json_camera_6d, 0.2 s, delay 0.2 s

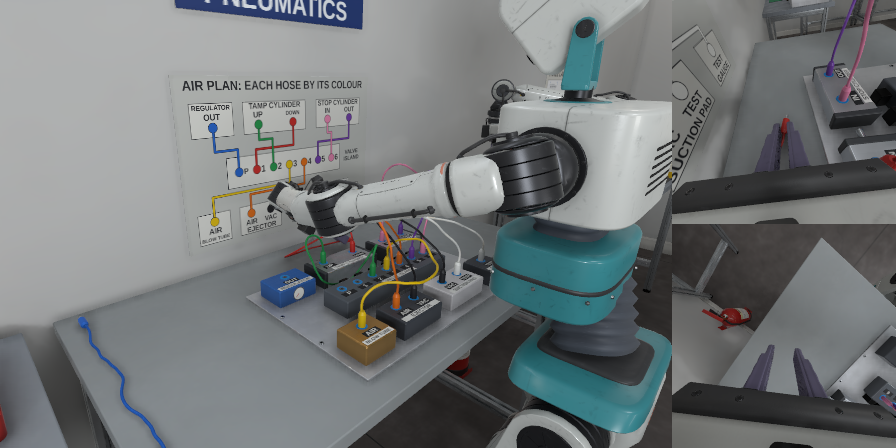R 482 -144 1298, -1 94 33, -31 31 -90, 36. L 15 40 1199, 55 41 73, 70 24 -67, 12. Base. Camera 462, 1 -94 -33
{"right": {"position": [0.482, -0.144, 1.298], "rotation": [0.950, 0.111, -0.293, -0.313, 0.309, -0.898], "gripper": 0.036}, "left": {"position": [0.015, 0.040, 1.199], "rotation": [0.446, -0.882, 0.154, 0.705, 0.240, -0.668], "gripper": 0.012}, "base": [0.000, 0.000, 0.000]}

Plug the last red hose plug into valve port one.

{"right": {"position": [0.483, -0.144, 1.298], "rotation": [0.950, 0.112, -0.292, -0.313, 0.310, -0.898], "gripper": 0.036}, "left": {"position": [-0.003, -0.015, 1.148], "rotation": [0.408, -0.823, 0.396, 0.803, 0.117, -0.584], "gripper": 0.000}, "base": [0.000, 0.000, 0.000]}
